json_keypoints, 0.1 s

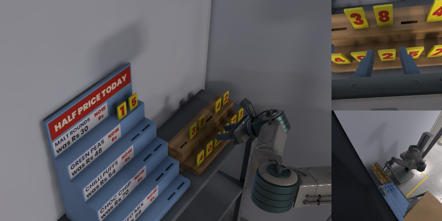R 604 44 90, 78 10 -62, 13 -99 0, 46. Camera 1 970 1121, 52 -55 -65, -72 -69 0
{"arm": {"points": [510.8, 31.2, 164.0, 600.1, 76.3, 90.0, 608.5, 11.0, 89.7]}}

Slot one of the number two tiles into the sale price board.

{"arm": {"points": [513.0, 32.1, 159.9, 602.3, 77.1, 85.9, 610.7, 11.9, 85.6]}}
